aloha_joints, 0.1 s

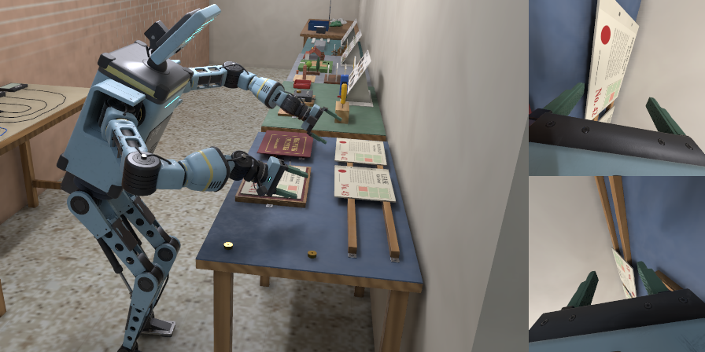R joints 95 61 -80 109 19 -32 -19, 652 -258 121, 88 31 -36, -37 -1 -93, 70. L joints 119 55 -110 80 36 -20 -21, 743 398 107, 89 -8 -46, 46 1 89, 110. Torso joints 405. Base. Camera 732 -1765 778, -12 92 -39, 99 14 4
[2.070, 0.955, -1.917, 1.396, 0.620, -0.352, -0.364, 1.00, 1.659, 1.057, -1.403, 1.895, 0.331, -0.556, -0.331, 0.64, 0.405, 0.000, 0.000, 0.000]

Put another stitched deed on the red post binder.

[2.048, 0.950, -1.900, 1.385, 0.595, -0.348, -0.350, 0.64, 1.659, 1.057, -1.403, 1.895, 0.332, -0.556, -0.331, 0.64, 0.405, 0.000, 0.000, 0.000]
